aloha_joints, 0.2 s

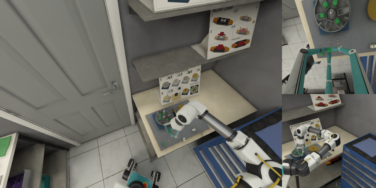R joints 119 41 -99 107 -72 88 -29, 479 -79 117, -3 7 -100, 7 -100 -7, 12, tips 0 -12 199, 11 8 199, -10 6 199. Torso joints 227. Base. Camera 184 21 919, 53 23 -82, 39 -92 0
[2.081, 0.716, -1.720, 1.862, -1.248, 1.527, -0.515, 0.07, 0.000, -0.012, 0.199, 0.011, 0.008, 0.199, -0.010, 0.006, 0.199, 0.227, 0.000, 0.000, 0.000]

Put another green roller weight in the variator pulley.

[2.033, 0.628, -1.716, 1.671, -1.213, 1.474, -0.391, 0.00, 0.000, -0.003, 0.196, -0.001, -0.002, 0.194, 0.002, -0.001, 0.194, 0.227, 0.000, 0.000, 0.000]
